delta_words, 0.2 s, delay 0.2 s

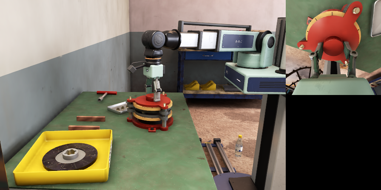R 39 291 965, 0 100 0, -45 0 89, 56. Base. Camera 401, 0 28 96, 100 0 0

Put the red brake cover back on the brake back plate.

R away 1 tipaway 0 open 17 B500500500
